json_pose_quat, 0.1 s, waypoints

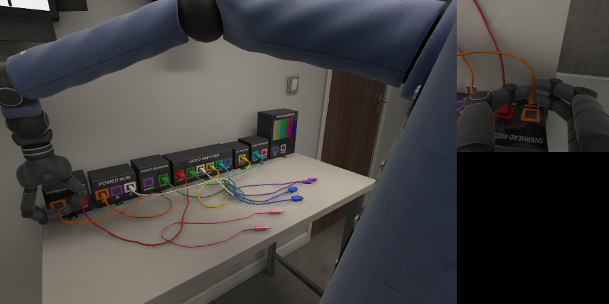R 814 284 41, 3 -5 -100, -2 100 -5, 2, tips 0 -14 159, 15 9 160, -15 12 161. Base. Camera 82 250 423, 77 -55 -33, -58 -81 0
{"arm": {"position": [0.814, 0.284, 0.041], "rotation": [0.015, -0.012, 0.999, -0.026], "gripper": 0.002, "thumb": [0.000, -0.014, 0.159], "index": [0.015, 0.009, 0.160], "middle": [-0.015, 0.012, 0.161]}, "base": [0.000, 0.000, 0.000]}

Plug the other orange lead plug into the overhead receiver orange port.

{"arm": {"position": [0.830, 0.286, 0.044], "rotation": [0.015, -0.012, 0.999, -0.027], "gripper": 0.000, "thumb": [0.000, 0.003, 0.148], "index": [0.015, -0.004, 0.153], "middle": [-0.015, -0.004, 0.152]}, "base": [0.000, 0.000, -0.001]}
